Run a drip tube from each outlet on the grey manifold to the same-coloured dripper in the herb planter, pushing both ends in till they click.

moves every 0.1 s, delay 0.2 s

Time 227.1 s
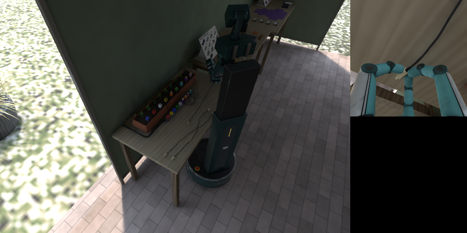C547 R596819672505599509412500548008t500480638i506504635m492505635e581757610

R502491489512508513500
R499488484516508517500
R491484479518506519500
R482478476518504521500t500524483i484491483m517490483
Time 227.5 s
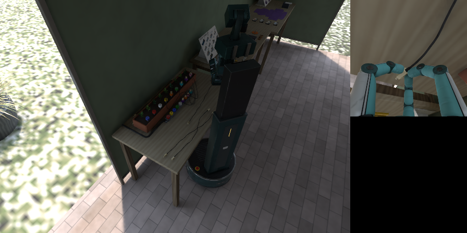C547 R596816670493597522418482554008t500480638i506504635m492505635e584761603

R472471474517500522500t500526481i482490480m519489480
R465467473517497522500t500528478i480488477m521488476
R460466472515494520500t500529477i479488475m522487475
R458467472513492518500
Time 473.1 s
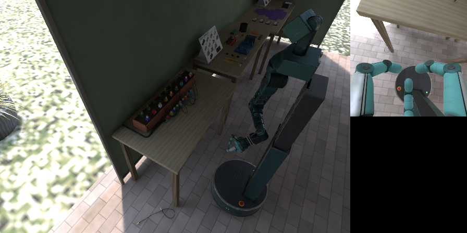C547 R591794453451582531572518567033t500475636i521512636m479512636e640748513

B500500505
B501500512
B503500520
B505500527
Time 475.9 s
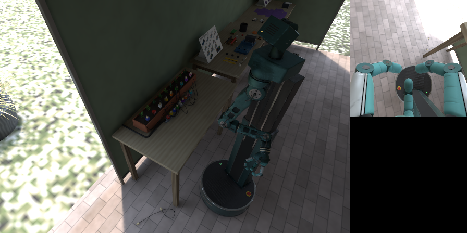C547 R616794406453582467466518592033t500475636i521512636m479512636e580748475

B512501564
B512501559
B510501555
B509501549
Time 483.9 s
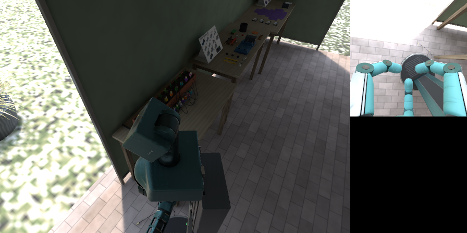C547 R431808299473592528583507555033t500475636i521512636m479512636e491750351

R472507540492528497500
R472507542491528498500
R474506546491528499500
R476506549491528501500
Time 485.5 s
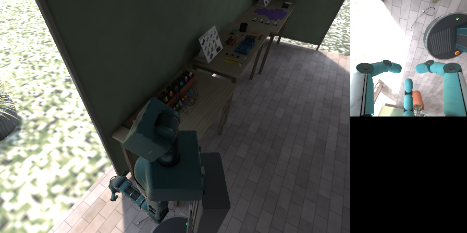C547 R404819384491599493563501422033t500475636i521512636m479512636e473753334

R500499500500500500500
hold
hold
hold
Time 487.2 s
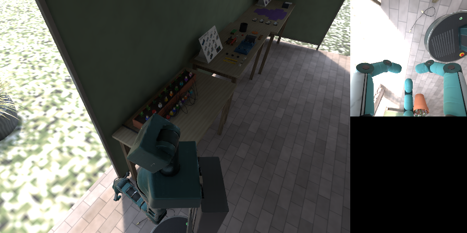C547 R405836388491599494560500420033t500475636i521512636m479512636e471768336

R500521500e500521500
R500520500e501521499
R500520500e501521499
R500520500e501521499
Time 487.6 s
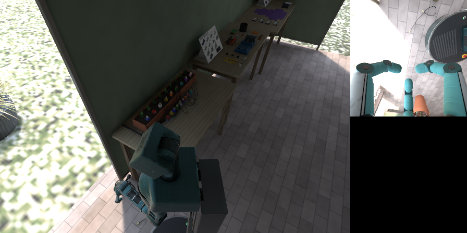C547 R405845388491599494560500420033t500475636i521512636m479512636e471777336

R500521500e500521500
R500521500e500521500
R500520500e500521500
R500520500e501521499
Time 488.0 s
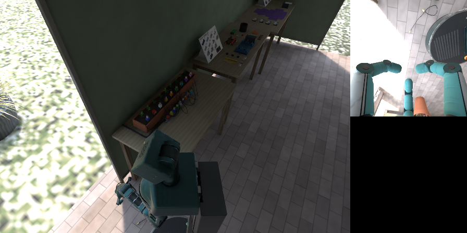C547 R405854388491599494560500420033t500475636i521512636m479512636e471786336

R500522500e500521500
R500522500e500521500
R500521500e500521500
R500520500e501521499
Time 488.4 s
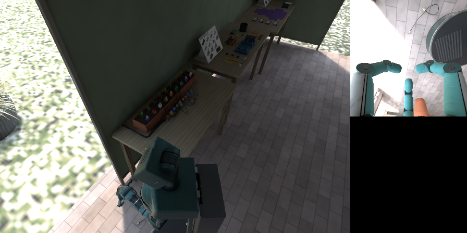C547 R405863388491599494560500420033t500475636i521512636m479512636e471795336

R500520500e501521499
R500520500e500521500
R500520500e500521500
R500522500e500521500
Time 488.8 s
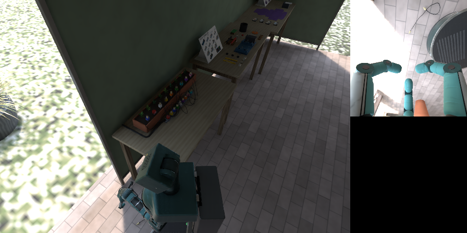C547 R405872388491599494560500420033t500475636i521512636m479512636e471804336

R500522500e500521500
R500521500e500521500
R500521500e500521500
R500521500e500521500
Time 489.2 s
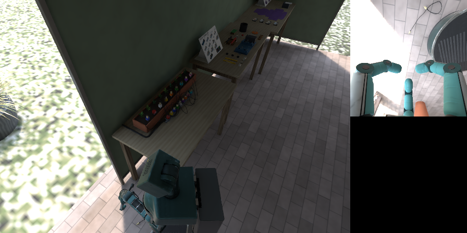C547 R405881388491599494560500420033t500475636i521512636m479512636e471813336

R500521500e500521500
R500520500e500521500
R500520500e500521500
R500520500e500521499
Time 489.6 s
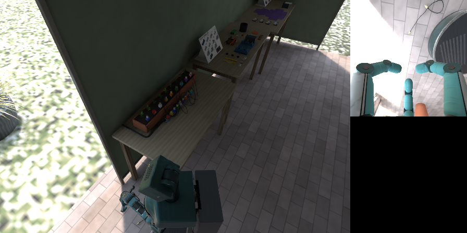C547 R405890388491599494560500420033t500475636i521512636m479512636e471822336

R500522500e500521500
R500521500e500521500
R500521500e500521500
R500520500e501521499
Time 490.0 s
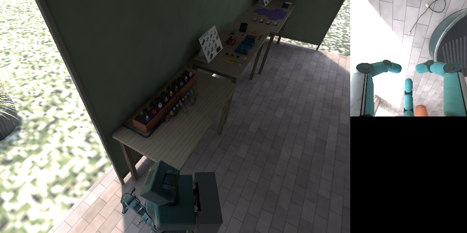C547 R405898388491599494560500420033t500475636i521512636m479512636e471830336

R500521500e501521499
R500521500e500521500
R500521500e500521500
R500520500e500521500
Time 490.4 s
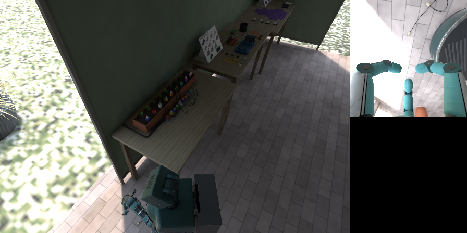C547 R405907388491599494560500420033t500475636i521512636m479512636e471839336

R500518500e501521499
R500515500e501521499
R500511500e501516499
R500507500e500509500
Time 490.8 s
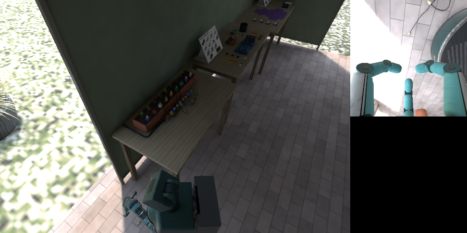C547 R405915388491599494560500420033t500475636i521512636m479512636e471848336

R500504500
hold
hold
hold
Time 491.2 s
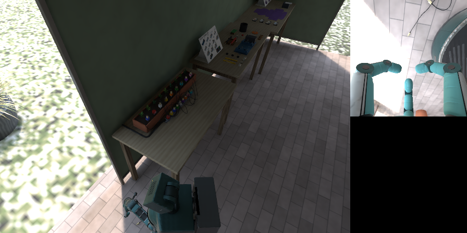C547 R405919388491599494560500420033t500475636i521512636m479512636e471853336

hold
R500502500
R500505500e500506500
R500509500e500510499
R500512500e501514499
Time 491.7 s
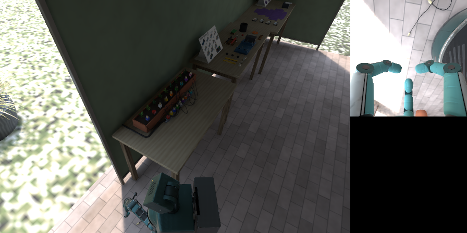C547 R405919388491599494560500420033t500475636i521512636m479512636e471853336

R500515500e500515500
R500519500e500519500
R500522500e500521500
R500525500e500522500
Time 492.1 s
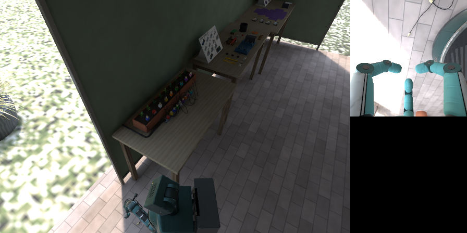C547 R405925388491599494560500420033t500475636i521512636m479512636e471858336

R500527500e500522500
R500526500e500522500
R500523500e500522500
R500522500e500522500
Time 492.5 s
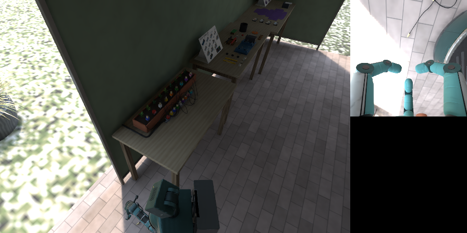C547 R405936388491599494560500420033t500475636i521512636m479512636e471867336

R500522500e500522500
R500522500e500522500
R500522500e500522500
R500521500e501522499
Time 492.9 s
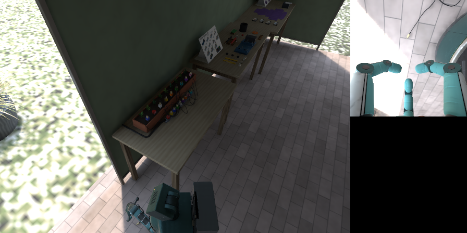C547 R405945388491599494560500420033t500475636i521512636m479512636e471876336

R500521500e500522499
R500522500e500522500
R500522500e500522500
R500522500e500522500
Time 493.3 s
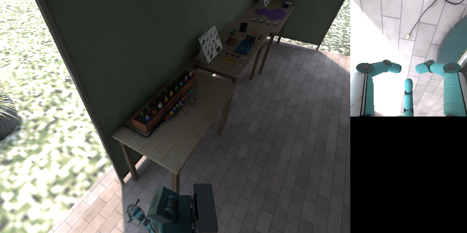C547 R405954388491599494560500420033t500475636i521512636m479512636e471885336

R500522500e500522500
R500521500e501522499
R500522500e500522500
R500522500e500522500
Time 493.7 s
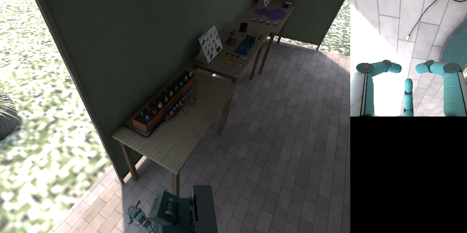C547 R405964388491599494560500420033t500475636i521512636m479512636e471895336

R500523500e500522500
R500522500e500522500
R500521500e501522499
R500521500e500522499
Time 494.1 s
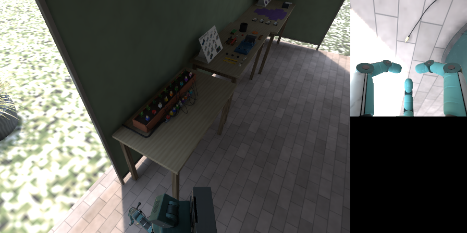C547 R405973388491599494560500420033t500475636i521512636m479512636e471904336

R500523500e500522500
R500523500e500522500
R500522500e500522500
R500520500e501522499
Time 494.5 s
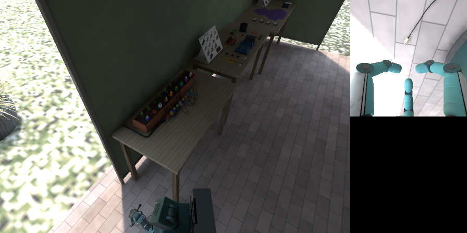C547 R405982388491599494560500420033t500475636i521512636m479512636e471913336

R500522500e500522499
R500522500e500522500
R500523500e500522500
R500522500e500522500
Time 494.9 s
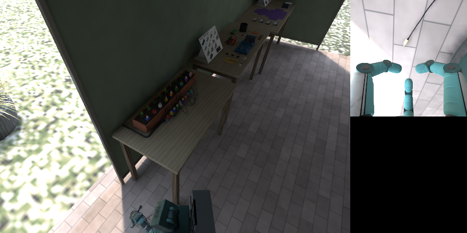C547 R405991388491599494560500420033t500475636i521512636m479512636e471922336

R500521500e500522500
R500521500e500522499
R500522500e500522500
R500522500e500522500
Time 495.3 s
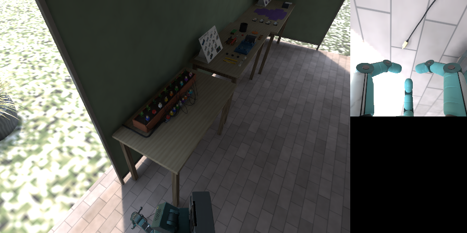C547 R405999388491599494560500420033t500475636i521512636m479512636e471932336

R500521500e501522499
R500518500e501522499
R500514500e501520499
R500511500e501514499
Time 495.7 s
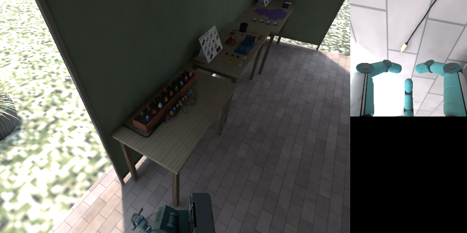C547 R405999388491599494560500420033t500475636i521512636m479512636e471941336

R500508500e500508500
hold
hold
hold
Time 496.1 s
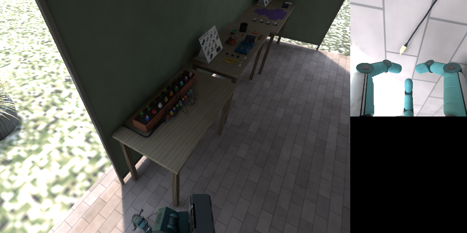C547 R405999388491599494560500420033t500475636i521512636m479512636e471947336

hold
R499512506500501500500
R499524512
R499529515500502500500
R499527514501502500500
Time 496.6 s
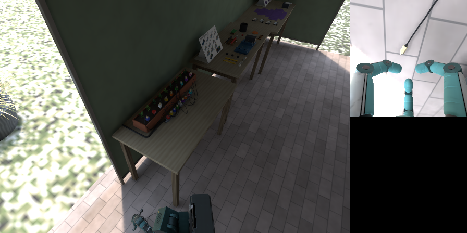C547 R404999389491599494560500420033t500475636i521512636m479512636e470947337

R499522511
R500512506
hold
hold
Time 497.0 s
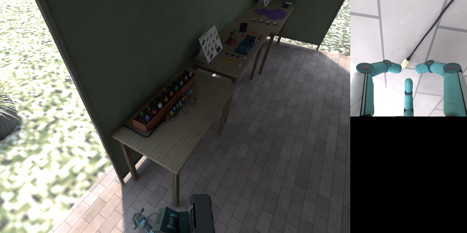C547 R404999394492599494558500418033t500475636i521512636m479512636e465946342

R500501500
hold
Re497492502
Re496486504
Re495485504
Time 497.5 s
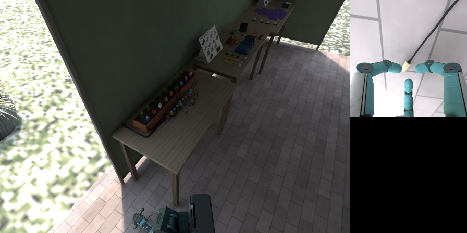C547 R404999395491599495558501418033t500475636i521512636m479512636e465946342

R500500499
Re499495501
hold
hold
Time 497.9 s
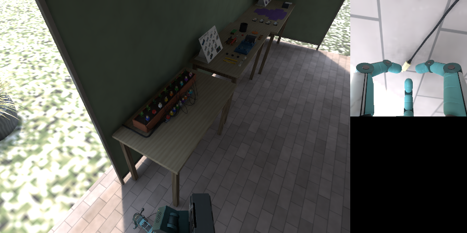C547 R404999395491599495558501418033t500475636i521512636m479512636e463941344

hold
hold
R500497502
R500495503499500500500
R500502503
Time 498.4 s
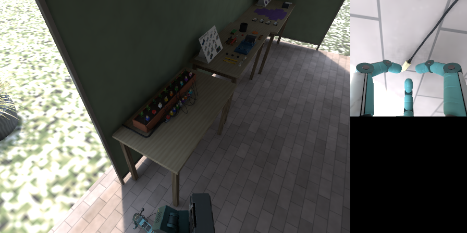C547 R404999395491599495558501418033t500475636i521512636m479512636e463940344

R500511501
R500513500
R499509500
hold
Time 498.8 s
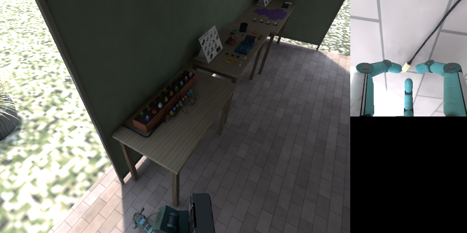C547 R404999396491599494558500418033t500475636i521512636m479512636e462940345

R500502500
hold
hold
hold
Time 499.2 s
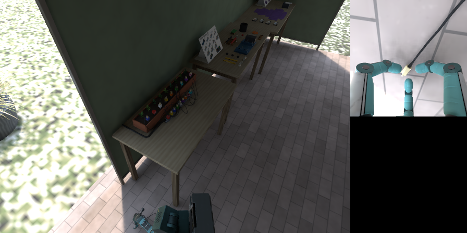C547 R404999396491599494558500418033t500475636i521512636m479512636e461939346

R500501500
R500503500
R500504500
R499504500
R500504500
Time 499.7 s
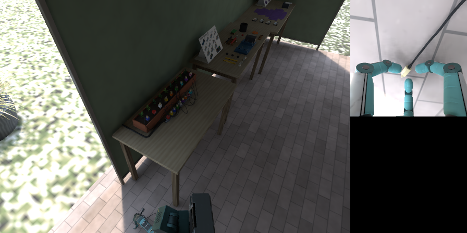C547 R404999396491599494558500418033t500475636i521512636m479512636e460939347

R500504500
R501504500
R500504500
R500504500
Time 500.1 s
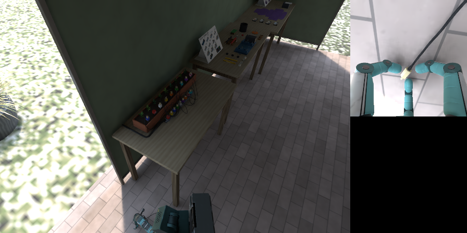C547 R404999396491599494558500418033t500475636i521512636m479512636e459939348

R500504500
R500504500
R500500500
Ri501500502
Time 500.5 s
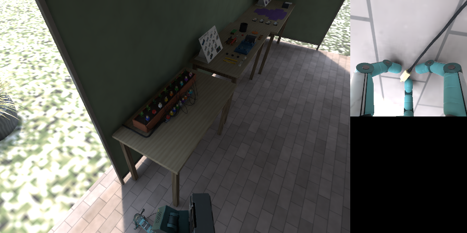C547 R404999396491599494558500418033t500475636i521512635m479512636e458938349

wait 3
Ri501500501
hold
R499499499
R498499498i501500501
R498500498501499501500
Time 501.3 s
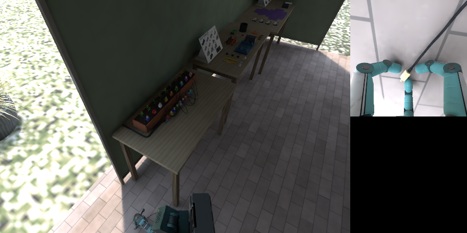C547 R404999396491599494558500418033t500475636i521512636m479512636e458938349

R499502499
R500502500500500500500
hold
Ri500500501
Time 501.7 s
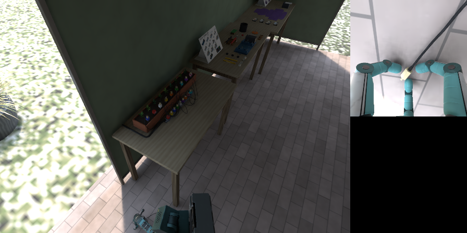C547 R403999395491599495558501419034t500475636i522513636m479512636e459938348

Rt500502500i499499501m502499500
Rt500505500i496498500m504498500
hold
Rt500504500i496498500m504498500
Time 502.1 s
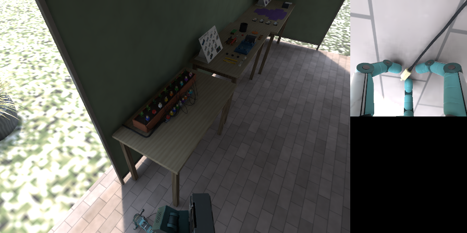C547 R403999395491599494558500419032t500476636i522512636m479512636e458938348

Rt500503500i497498501m504498500
Rt500503500i497498501m504498500
Rt500503500i497498501m504498500
Rt500498500i496498501m499500500
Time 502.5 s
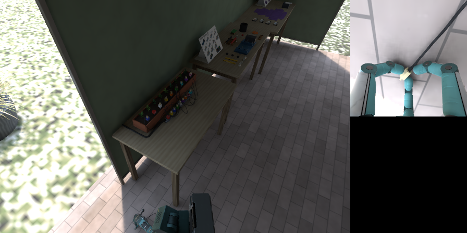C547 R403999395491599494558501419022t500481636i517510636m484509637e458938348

Ri496498501
Ri496498500
Ri496498500
Ri496498500
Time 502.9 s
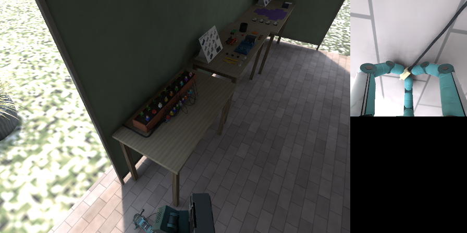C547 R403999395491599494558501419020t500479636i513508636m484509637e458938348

Ri496498500
Ri496498500
Rt500504499i497498498m504498498
Rt500513493i487492489m515491489
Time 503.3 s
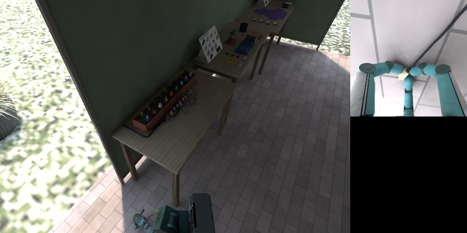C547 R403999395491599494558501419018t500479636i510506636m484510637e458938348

Rt500520486i479488478m523487479
Rt500519487i479488479m520489483
Rt500518488i484491485m515491488
R500498500i485491487
